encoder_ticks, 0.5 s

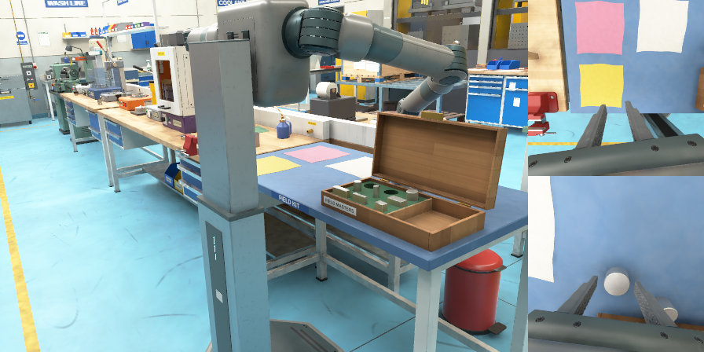R joints 76 17 -114 79 90 -64 -117, 580 -77 42, -15 0 -99, 0 -100 0, 80. L joints 99 89 -90 137 -83 96 -123, 360 440 368, 0 0 -100, 15 -99 0, 41. Torso joints 916. Base. Camera -699 -1171 566, 50 81 -30, 84 -53 -5
2916,2238,752,2946,3071,1316,719,80,3175,3058,1027,3608,1102,3144,651,41,916,0,0,2048

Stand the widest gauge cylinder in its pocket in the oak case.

2909,2235,752,2937,3067,1320,716,40,3175,3058,1027,3608,1102,3143,651,41,916,0,0,2048
